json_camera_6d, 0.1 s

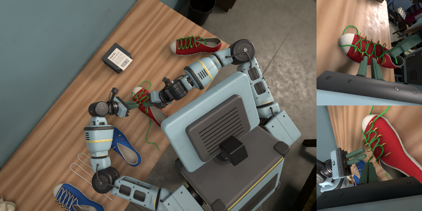R -53 -3 1069, -65 31 69, 75 9 66, 1. L -119 -4 1109, 72 -11 69, 62 54 -56, 12. Base. Camera 1175, 1 -19 -98
{"right": {"position": [-0.053, -0.003, 1.069], "rotation": [-0.142, -0.946, 0.292, 0.746, 0.091, 0.660], "gripper": 0.001}, "left": {"position": [-0.119, -0.004, 1.109], "rotation": [0.313, -0.834, -0.455, 0.624, 0.541, -0.564], "gripper": 0.012}, "base": [0.000, 0.000, 0.000]}

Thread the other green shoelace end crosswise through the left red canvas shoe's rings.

{"right": {"position": [-0.053, -0.003, 1.069], "rotation": [-0.142, -0.946, 0.292, 0.746, 0.091, 0.660], "gripper": 0.000}, "left": {"position": [-0.113, -0.006, 1.117], "rotation": [0.319, -0.831, -0.455, 0.618, 0.547, -0.565], "gripper": 0.012}, "base": [0.000, 0.000, 0.000]}
